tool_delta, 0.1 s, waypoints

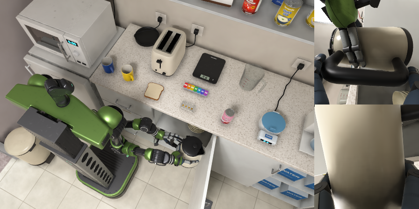R 187 1485 443, 74 41 53, -55 -7 83, 126, tips 0 -79 143, 12 77 144, -12 78 143. L 105 1497 504, 91 8 -41, -7 100 3, 126, tips 0 96 131, 12 -92 135, -12 -93 134. Camera 2430, -1 88 47, 100 1 0

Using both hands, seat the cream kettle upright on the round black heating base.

R475504487500500500498t500528508i500480506m500481507 L501471499502500501500t500494504i500501500m500503502
